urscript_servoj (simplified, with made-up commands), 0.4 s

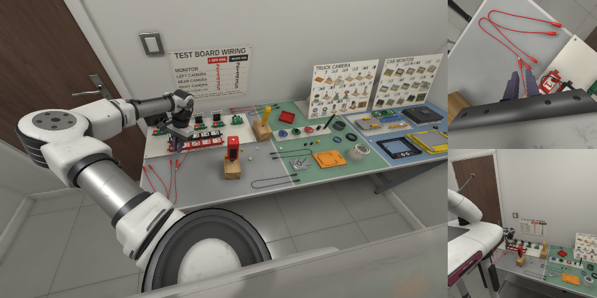R joints -50 106 110 99 -101 -92 -5, 700 107 108, -26 32 -91, 65 76 8, 15. Torso joints 669. Base. Head -11 52. Camera 244 -15 654, 60 -12 -79, -20 -98 0
servoj([-0.8691, 1.8495, 1.9204, 1.7285, -1.7628, -1.6125, -0.0847])
rq_move(220)
set_torso([0.669])
set_base([0.000, 0.000, 0.0000])
set_head([-0.1986, 0.9117])

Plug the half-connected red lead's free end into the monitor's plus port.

servoj([-0.7206, 1.7857, 2.0724, 1.6019, -1.7494, -1.6592, -0.0847])
set_torso([0.670])
set_head([-0.1976, 0.9113])
